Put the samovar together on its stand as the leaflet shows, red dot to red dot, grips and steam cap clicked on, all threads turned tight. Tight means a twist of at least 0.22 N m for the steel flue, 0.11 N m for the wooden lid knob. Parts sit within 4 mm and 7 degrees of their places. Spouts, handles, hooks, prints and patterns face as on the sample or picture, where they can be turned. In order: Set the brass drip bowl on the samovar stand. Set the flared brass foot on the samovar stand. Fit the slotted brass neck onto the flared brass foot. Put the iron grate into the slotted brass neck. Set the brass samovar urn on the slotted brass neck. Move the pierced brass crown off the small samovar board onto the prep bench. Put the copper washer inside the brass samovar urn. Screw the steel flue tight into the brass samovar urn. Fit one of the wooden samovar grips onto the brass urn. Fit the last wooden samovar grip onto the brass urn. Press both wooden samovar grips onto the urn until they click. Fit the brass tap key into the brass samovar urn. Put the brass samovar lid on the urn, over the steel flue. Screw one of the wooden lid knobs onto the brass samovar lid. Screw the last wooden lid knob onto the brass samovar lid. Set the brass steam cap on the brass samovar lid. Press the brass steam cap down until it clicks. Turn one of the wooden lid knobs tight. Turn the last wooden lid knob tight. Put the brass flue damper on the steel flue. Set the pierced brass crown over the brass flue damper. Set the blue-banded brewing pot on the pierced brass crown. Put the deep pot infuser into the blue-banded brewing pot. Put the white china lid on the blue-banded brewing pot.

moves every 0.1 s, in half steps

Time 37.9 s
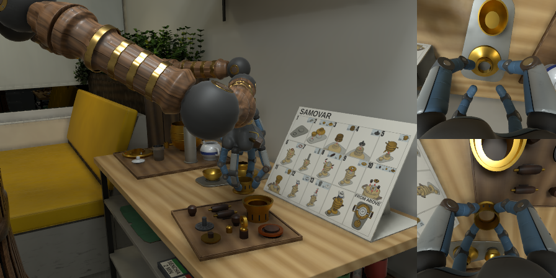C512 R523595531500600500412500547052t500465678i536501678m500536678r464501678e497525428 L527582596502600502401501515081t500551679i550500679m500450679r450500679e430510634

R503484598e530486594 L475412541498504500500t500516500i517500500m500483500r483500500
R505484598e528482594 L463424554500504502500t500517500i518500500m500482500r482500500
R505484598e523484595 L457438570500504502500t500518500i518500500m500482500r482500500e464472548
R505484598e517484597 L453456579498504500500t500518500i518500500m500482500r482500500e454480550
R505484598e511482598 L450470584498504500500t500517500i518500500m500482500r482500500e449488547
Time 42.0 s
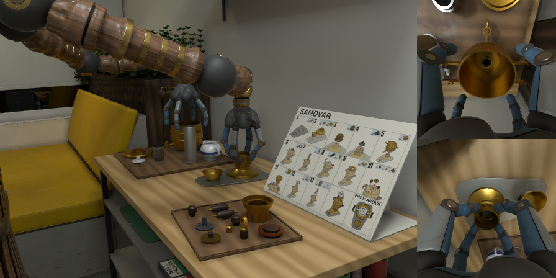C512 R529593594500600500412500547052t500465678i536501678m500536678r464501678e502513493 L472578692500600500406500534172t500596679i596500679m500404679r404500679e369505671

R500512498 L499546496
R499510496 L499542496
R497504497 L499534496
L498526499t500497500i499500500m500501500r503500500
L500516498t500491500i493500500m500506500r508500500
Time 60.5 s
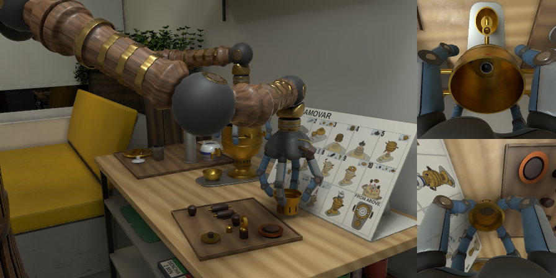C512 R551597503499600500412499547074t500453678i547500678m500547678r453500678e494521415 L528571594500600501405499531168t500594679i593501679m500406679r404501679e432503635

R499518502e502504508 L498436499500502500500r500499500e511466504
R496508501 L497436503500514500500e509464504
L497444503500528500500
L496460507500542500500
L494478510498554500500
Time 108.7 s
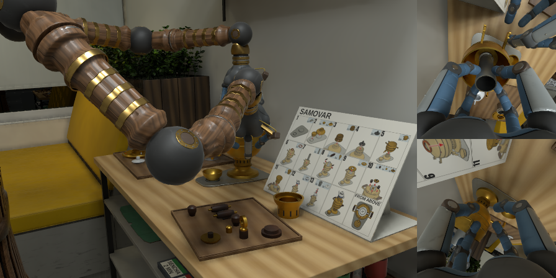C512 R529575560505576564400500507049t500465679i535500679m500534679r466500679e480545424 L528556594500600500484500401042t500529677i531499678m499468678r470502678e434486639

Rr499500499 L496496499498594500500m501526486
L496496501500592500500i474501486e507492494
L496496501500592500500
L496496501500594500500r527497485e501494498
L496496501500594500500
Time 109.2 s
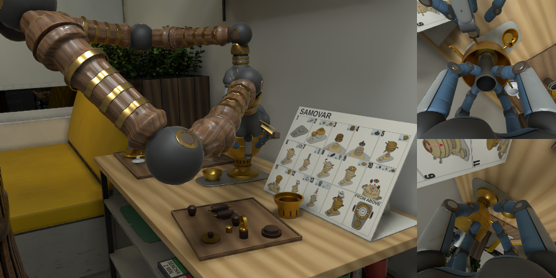C512 R529574560505576564400500507049t500465679i535500679m500534679r465500678e480545424 L528556594500600500412500452041t500529677i531500677m499468678r470502678e434483640

Rr499500501 L496496501500594500500e501494498
L496496501500592500500
L496496501500592500500e501494498
L496496501498594500500
Rr500499500 L496496501500594500500e503490497
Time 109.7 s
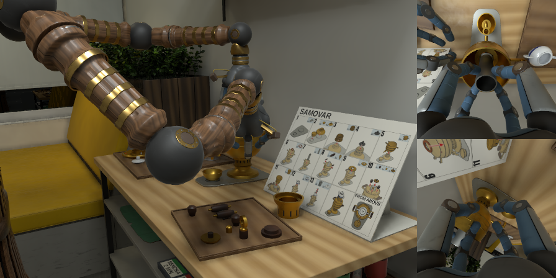C512 R529574560505576564400500507049t500465679i535500679m500534679r465501679e480545424 L528556594500600500408500539041t500529677i531500677m499468678r470502678e434481640

L496496501500594500500
L498496500500594500500
L498496500500592500500e503496495
L496496501500592500500i474502486m502525487
L496496501500594500500e505496495
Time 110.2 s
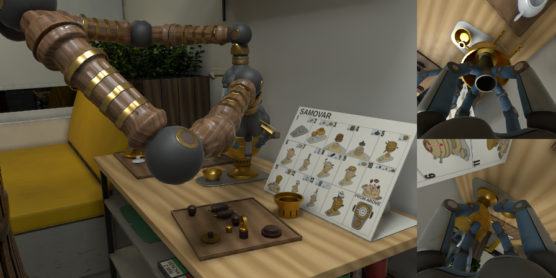C512 R529574560505576564400500507049t500465679i535500679m500534679r465500679e480545424 L528556594500600500474500596041t500529677i531500678m499468678r470502678e434480640

L498496500500594500500
L498496500500592500500e503498495
Rr501499500 L498496500500592500500
L499496502500594500500e505494495
L499496502500594500500
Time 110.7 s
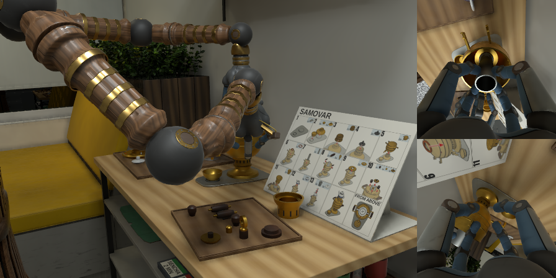C512 R529575560505576564400500507049t500465679i535500679m500534679r465500679e480545424 L529556595500600500560500580041t500529677i531500678m500468678r470501678e434478640

L498496500500594500500
L498496499498592500500e503496495
L496496499498592500500
Rr499500500 L496496501500594498500t500486493i476501487m501523488r524497487
L498496500500582498500t500494497i489500495m501511495r511499495e505500495
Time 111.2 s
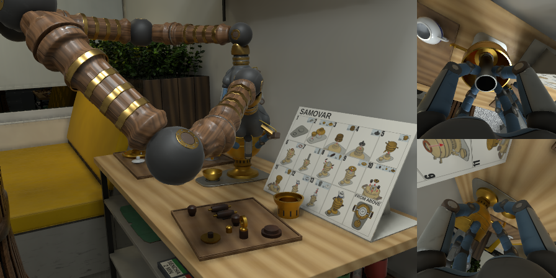C512 R529574560505576564400500507049t500465679i535500679m500534679r466500679e480545424 L529556594500600500599500512042t500529677i531500678m500468678r470501678e434478640

L498496500500564500500t500501500i500500501m500500501r500500501
L496496499500538500500i501500500m500499500r499500500
L496496499500514500500t500501500i501500500m500499500r499500500
Lt500502500i501500499m500498499r498500499
Lt500503499i502500499m500497499r497500499
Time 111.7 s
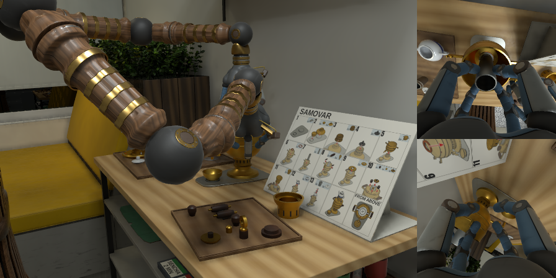C512 R529574560505576564400500507049t500465679i535500679m500534679r465500679e480545424 L529556594500600500598500480047t500533678i534500678m500465678r467502678e434477640

hold
Lt500501500m500499500
Lt500501501i502500501r498499501
L496498501500492500500t500502501i502500501m500499501r498499501
L496498501500472500500t500503501i502500501r497499501
L498498500500448500500m500499501e503502495
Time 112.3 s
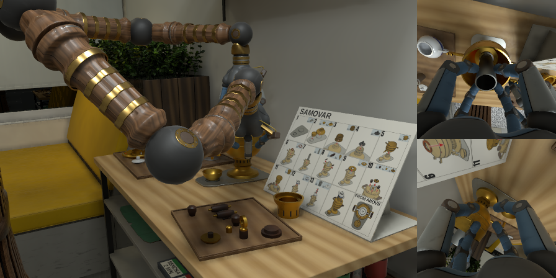C512 R529574560505576564400500507049t500465679i535500679m500534679r465500679e480545424 L529556594500600500599500490053t500536678i537500678m500463678r463501678e434478640

L498498500500424500500t500502501i502500501m500499501
L496498501500410500500i501500500r499499500e505504495
L496500501500406500500
L497498503500406500500e500506498
L496498501500406500500
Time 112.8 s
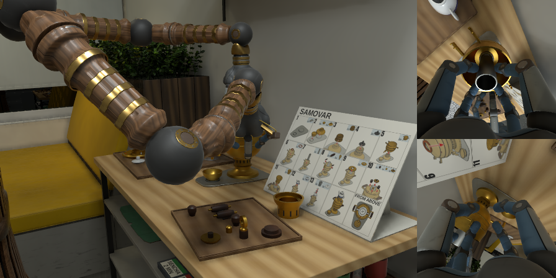C512 R529574560505576564400500507049t500465679i535500679m500534679r465500679e480545424 L529556594500600500575500567057t500538679i538500679m500462679r462500679e434478640

L496498501502406500500e503504495
L496498499500408500500
L496498501500410500500e505502495
L496500501500410500500
L496498501500410500500
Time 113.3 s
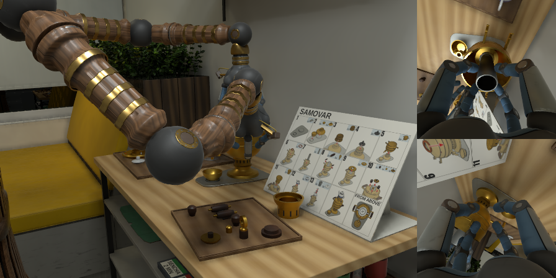C512 R529574560505576564400500507049t500465679i535500679m500534679r465500679e480545424 L528556594500600500495500600057t500538679i538500679m500462679r462500679e434479640

L496498501500410500500e503510495
L496498499500410500500
L496498499500410500500e503504495
L496498499500408500500
L498498499500408500500e506506492
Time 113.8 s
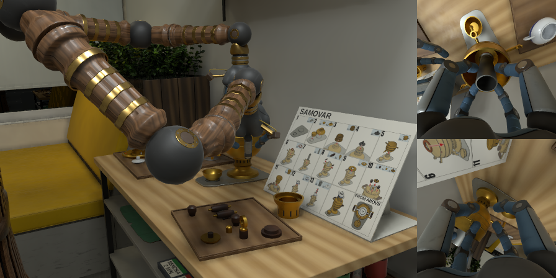C512 R529574560505576564400500507049t500465679i535500679m500534679r465500679e480545424 L528556595500600500425500566057t500538679i538500679m500462679r462500679e434480640

L498500499500408500500
L498498500500406500500e506508492
L498498499500406500500
L498498499500406500500e504510493
L496498501500406500500
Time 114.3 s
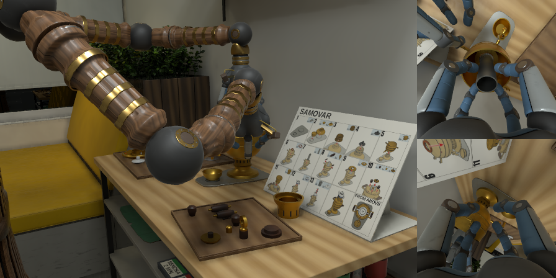C512 R529574560505576564400500507049t500465679i535500679m500534679r465500679e480545424 L528556594500600500404500473057t500538679i538500679m500462679r462500679e434482640

L496498501500406500500e503506495
L498498500500406500500
L498498500500406500500e506508492
L498500500500406498500t500499500i499500500m500502499r501500500
L498498500500420498500t500495500i496500500m500506499r504500500
